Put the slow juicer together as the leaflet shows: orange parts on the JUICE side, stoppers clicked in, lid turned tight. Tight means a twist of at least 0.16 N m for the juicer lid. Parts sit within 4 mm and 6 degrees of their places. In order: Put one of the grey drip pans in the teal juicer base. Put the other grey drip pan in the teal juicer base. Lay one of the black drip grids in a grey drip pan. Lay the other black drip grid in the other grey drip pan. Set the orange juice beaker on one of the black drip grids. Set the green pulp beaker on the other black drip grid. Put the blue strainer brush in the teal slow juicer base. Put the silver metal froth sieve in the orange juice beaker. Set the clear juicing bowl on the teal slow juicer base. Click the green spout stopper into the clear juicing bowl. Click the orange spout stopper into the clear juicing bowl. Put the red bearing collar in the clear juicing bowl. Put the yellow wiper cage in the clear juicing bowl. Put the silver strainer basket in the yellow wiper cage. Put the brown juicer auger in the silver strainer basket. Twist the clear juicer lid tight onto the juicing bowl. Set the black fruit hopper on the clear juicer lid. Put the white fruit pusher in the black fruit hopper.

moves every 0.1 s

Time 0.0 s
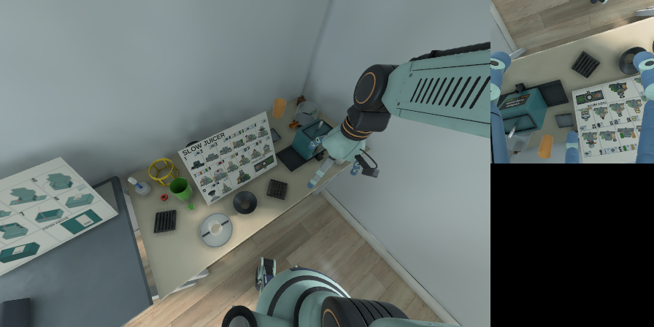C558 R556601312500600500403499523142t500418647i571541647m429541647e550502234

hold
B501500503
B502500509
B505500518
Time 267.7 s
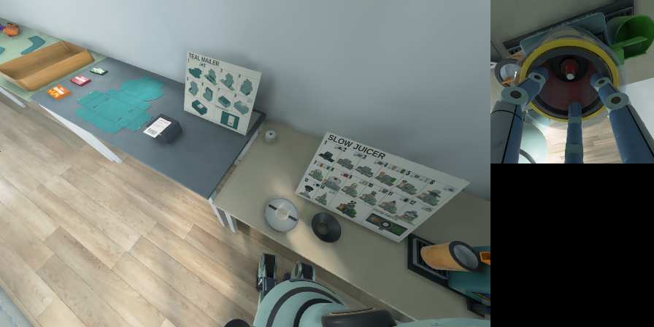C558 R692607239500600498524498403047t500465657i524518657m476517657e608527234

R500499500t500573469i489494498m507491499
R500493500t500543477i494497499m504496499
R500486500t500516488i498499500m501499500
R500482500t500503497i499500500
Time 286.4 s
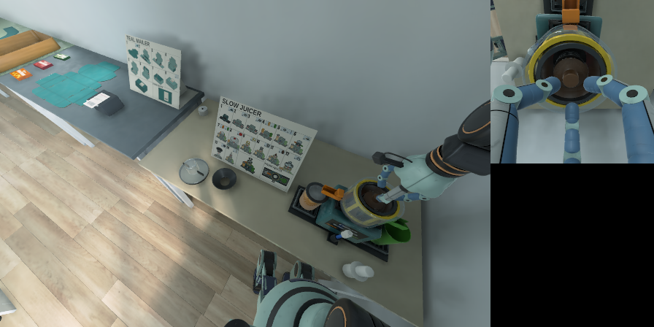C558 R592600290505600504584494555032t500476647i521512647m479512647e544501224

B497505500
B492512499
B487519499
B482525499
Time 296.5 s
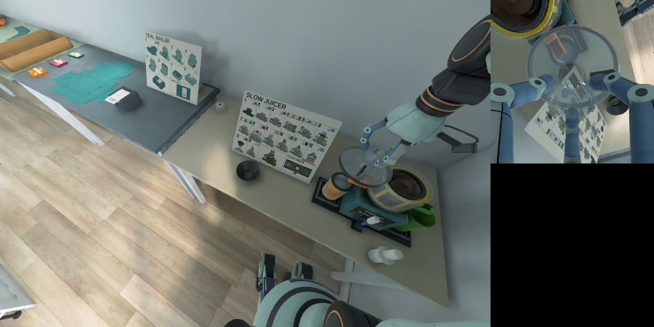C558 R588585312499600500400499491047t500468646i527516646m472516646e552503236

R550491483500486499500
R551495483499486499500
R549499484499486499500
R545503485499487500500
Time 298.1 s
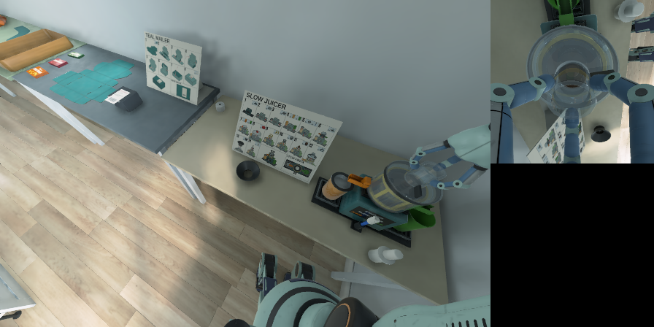C558 R619591301500600501408500461047t500468646i527516646m472516646e560506242

R500508500
R500505500
hold
R500500500
R500500500500499500500
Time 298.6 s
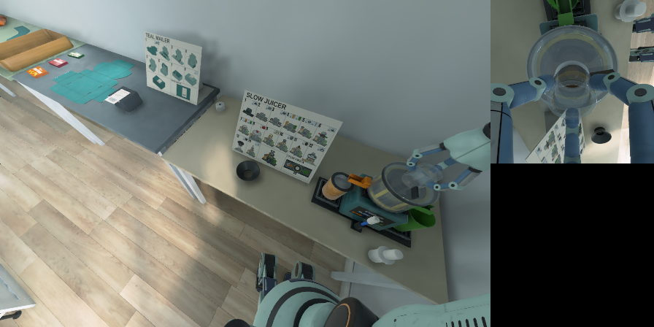C558 R619593301500600501408500461047t500468646i527516646m472516646e560506243

hold
hold
R500500500500508500500
R500500500500516500500
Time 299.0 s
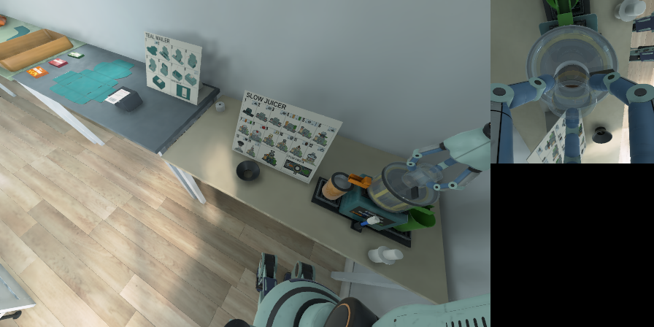C558 R619593301500600501406500465047t500468646i527515646m472516646e560506243

R500500500500525499500
R500500501500533499500
R500500501500539500500
R500500501500542500500
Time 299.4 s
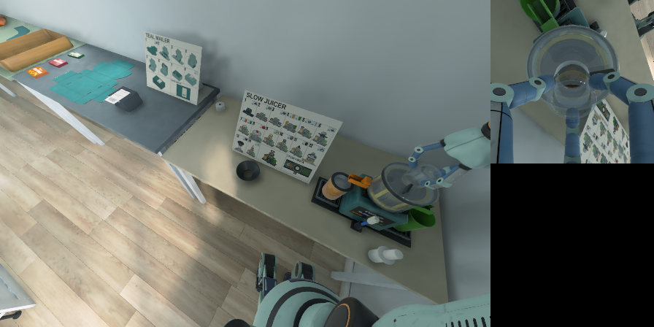C558 R619593302501600501401501511047t500468646i527515646m473516646e560506243

R500501501500544499500
R500500501500544499500
R500500501500543499500
R501501501500543499500
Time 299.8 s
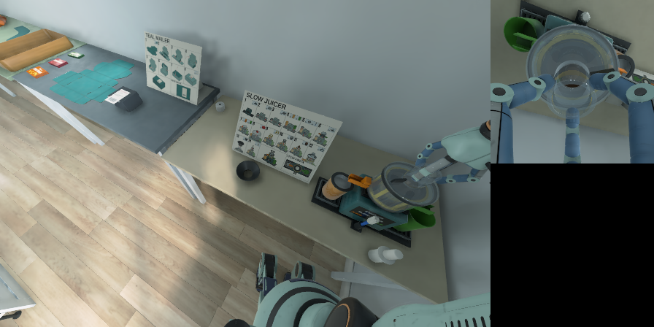C558 R619593302501600500428501570047t500468646i528515646m473516646e560506243

R501500501501544500500i488495496m511490495
R501500501501544500500
R501501500500544499500
R500501500499543499500
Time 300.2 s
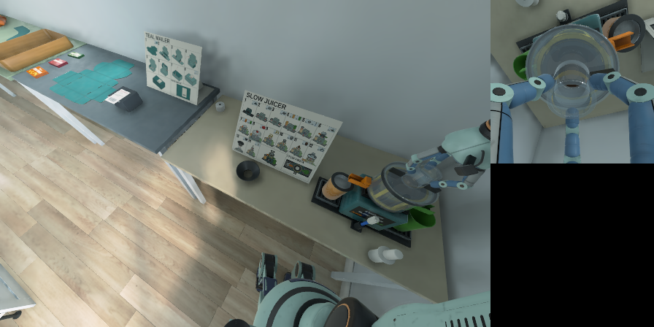C558 R619594302501600499487501599047t500468646i527515646m473516646e561506243

R501500501500543500500
R501500501500543500500
R501501500500544499500
R501500500500544499500
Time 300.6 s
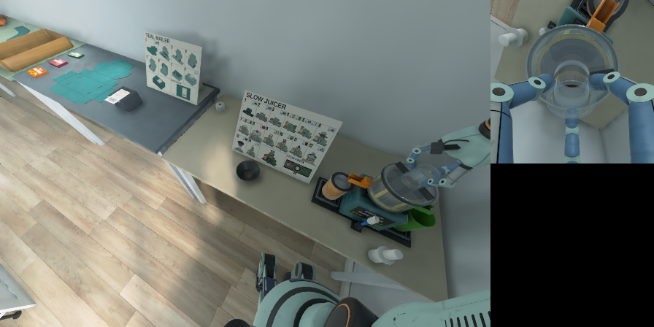C558 R619594302500600499551501586047t500468646i527515646m473515646e561506244

R501500500500544499500
R501501500500544499500
R501500500500544500500
R501500499500543500500
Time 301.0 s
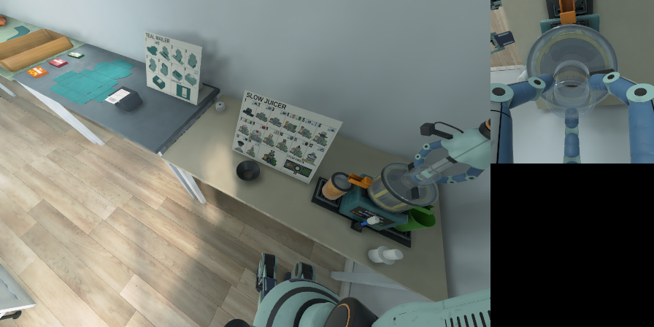C558 R619594302499600499593501536047t500468646i527515646m472515646e562507244

R501500499500543499500
R501500499500543499500
R501500500500544500500
R501500500500544500500
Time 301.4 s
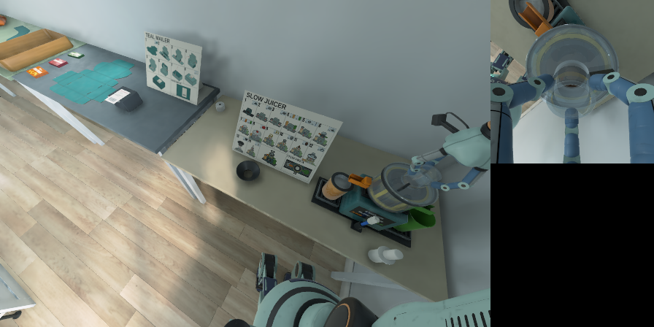C558 R619594302499600499596501471047t500468646i527515646m472515646e562507244

R501500499500542499500
R500500499500540499500
R500500500500534500500
R500500500500529500500
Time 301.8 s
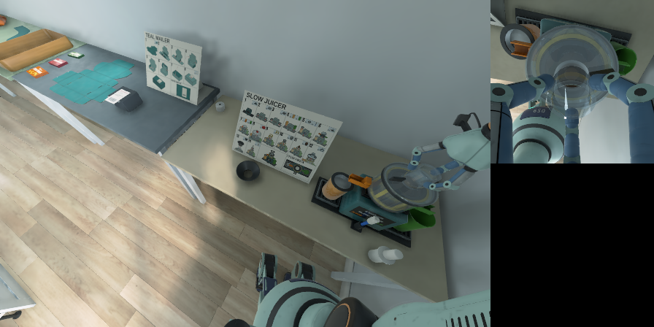C558 R619594302499600500563501423047t500468646i527515646m472516646e562506244

R500500500499525500500
R500500500499524500500
R500500500500524500500
R500500500500524500500i487497496m510488495
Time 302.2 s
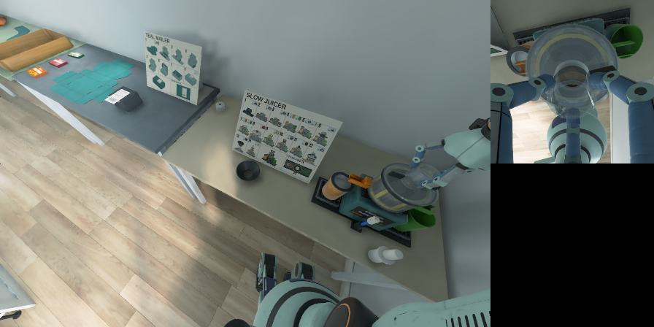C558 R619594302499600500531500405047t500468646i528514646m474517646e562506244

R500500500500522500500
R501500500500517500500i486500496m509485495
R501500500500510500500
Ri485503497m507482495
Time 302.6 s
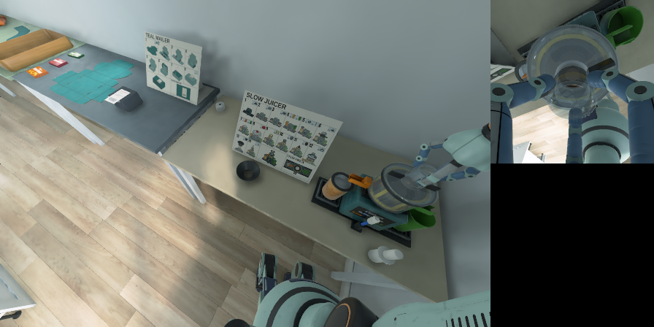C558 R619594302498600500508501400047t500468646i529511646m475520646e562506244

Ri484504497m507481495
hold
Rt500509498i491499498m508489497
Rt500503499i497500499m502495499
Rt500499500i501500500m499500500
R500501500t500497500i503501500m497501500
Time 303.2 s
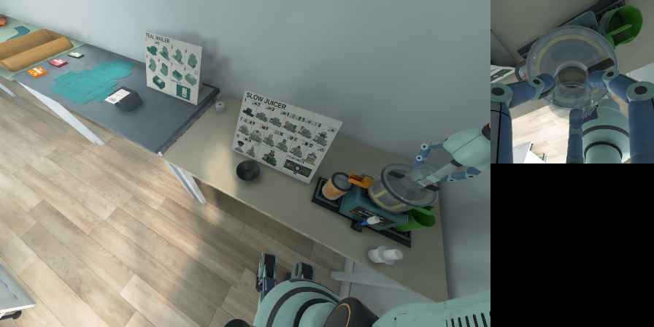C558 R619594302498600500507501400050t500466646i530512646m473521646e561506244

Rt500495500i505502500m496502500
Rt500492500i507506500m492501500
Rt500494500i505507500m493500500
Ri502506500m495499500
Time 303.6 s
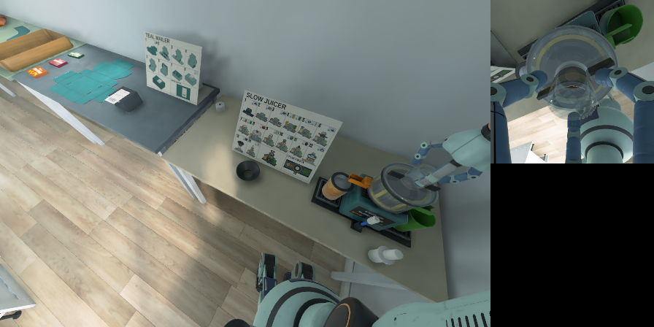C558 R619595302498600500506501400065t500459646i536518646m466522647e561506244

R500499500
R500494500m499499500
R500489500
R500483500
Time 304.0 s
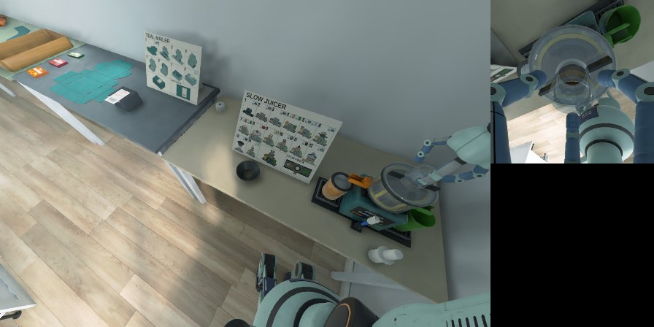C558 R619591301498600500506500400066t500459646i536520646m465521647e561506243

R500478500
R501480500
R501486500
R500493500
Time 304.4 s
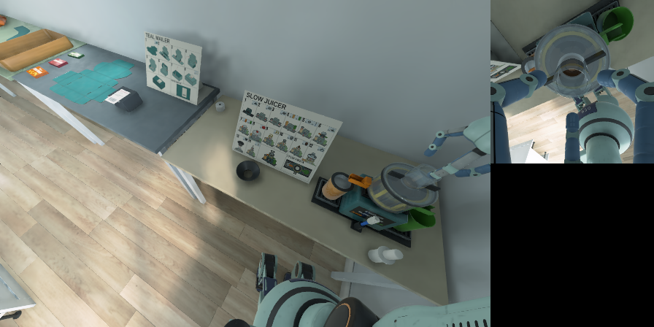C558 R619584301499600501506501400066t500459646i536520646m465521647e560506242

hold
hold
hold
R494497502500499500500t500488500i511507500m489506500
R486494505500496500500t500476500i521513500m479512500
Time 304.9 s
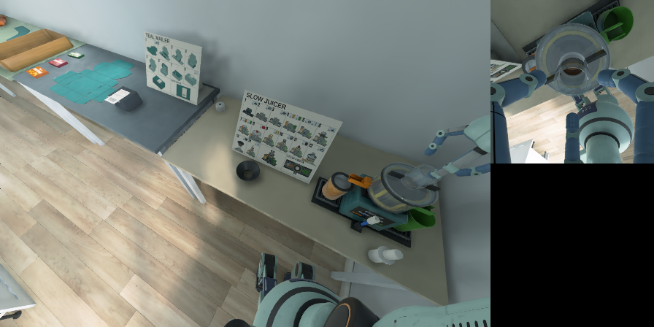C558 R618583302498600500507501400071t500456646i538521646m463522647e559505241

R473494510500492500500t500471500i525515500m474515500
R462495514500489500500t500480500
R454499516500486500500
R451505516500485500500
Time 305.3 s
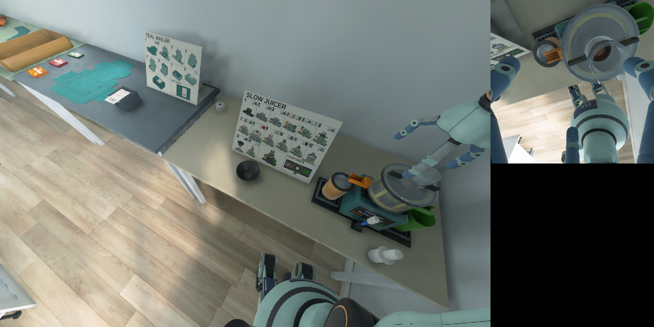C558 R603581307499600500523500403128t500427647i562536647m438536647e554504238

R451514517501486500500
R454522516501487500500
R456528515500487501500
R457531515500487501500
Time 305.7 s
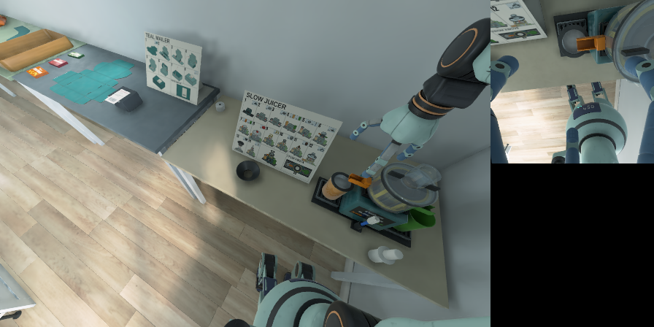C558 R582590314500600500543500410130t500427647i563536647m437537647e552504238

R458532515501487501500
R457532514501487501500
R457532514500487501500
R457532515500487501500
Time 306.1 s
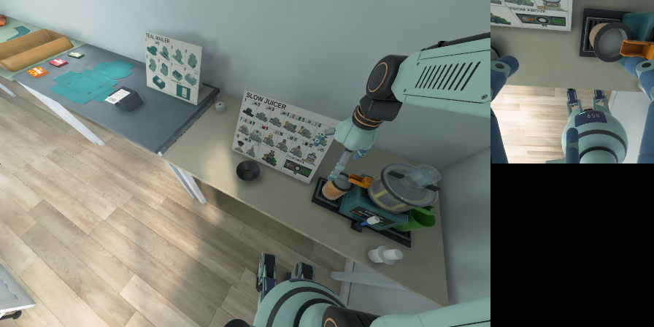C558 R564604321500600500560500420130t500427647i563536647m437537647e552505244

R457533515501487501500
R457532515501488501500
R457532514501488500500
R458532515501487500500
